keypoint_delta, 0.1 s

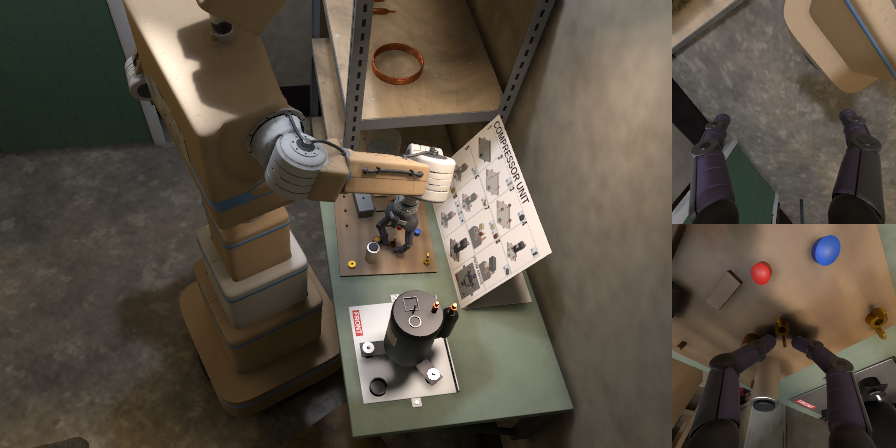R 201 1353 818, -13 98 -16, 77 0 -64, 17, tips 0 -17 146, 0 17 146. L -327 1539 1211, 3 100 9, -26 9 -96, 126, tips 0 74 146, 0 -73 147. Base. Camera 2181, 3 84 55, 100 -4 0

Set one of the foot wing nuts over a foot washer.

R500500500506500495494500505t500504500i500496500 L500500500t500501500i500500500 B500500500
